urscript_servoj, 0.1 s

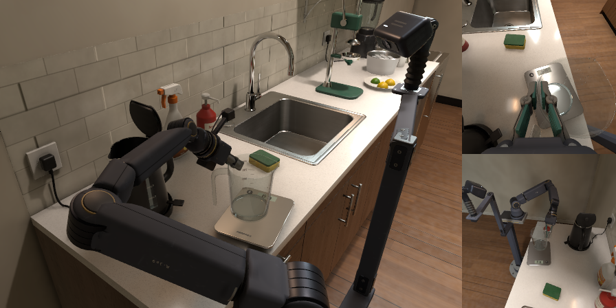R joints -33 70 -95 109 47 45 27, 450 -306 177, -10 -73 -68, -99 9 5, 7. Camera -22 355 684, 51 -69 -51, -80 -60 1
servoj([-0.5840, 1.2231, -1.6588, 1.9104, 0.8268, 0.7832, 0.4712])
rq_move(237)

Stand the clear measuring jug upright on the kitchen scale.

servoj([-0.5331, 1.2287, -1.6175, 1.9164, 0.8506, 0.7396, 0.4643])
rq_move(255)
